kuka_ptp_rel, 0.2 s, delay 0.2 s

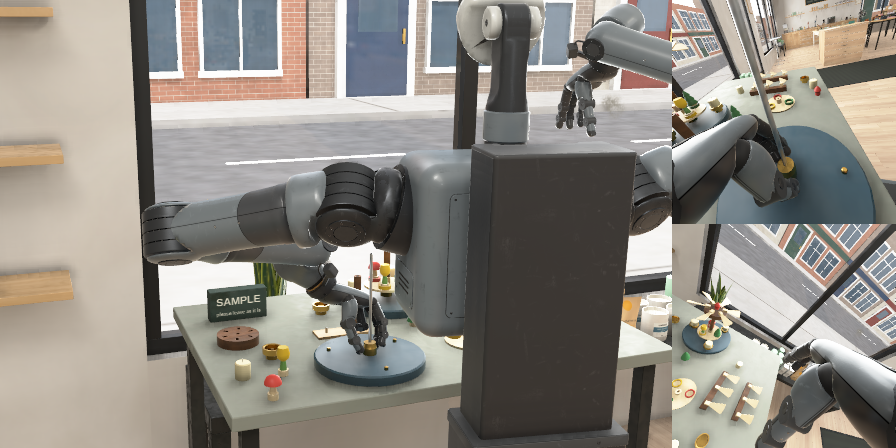R joints 37 111 -4 122 103 -76 41, 492 -322 455, 0 0 -100, 100 0 0, 96, tips 17 -13 122, 29 106 123, 6 107 125, -18 107 121. L joints 39 71 -61 119 101 -42 -11, 431 110 45, -36 -22 -91, -52 85 0, 34, tips 17 -21 124, 26 -72 125, 6 -72 125, -13 -40 65. Torso joints 675. Base. Camera -1096 447 670, 96 -17 -24, -17 -98 1

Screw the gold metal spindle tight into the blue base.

R: PTP_REL {A1 -0.11, A2 0.61, A3 -0.26, A4 0.11, A5 0.33, A6 0.64, A7 -0.07}
L: PTP_REL {A1 -12.75, A2 -1.66, A3 7.13, A4 3.36, A5 -25.96, A6 -1.03, A7 25.27}
SET_torso({t1 1.0})
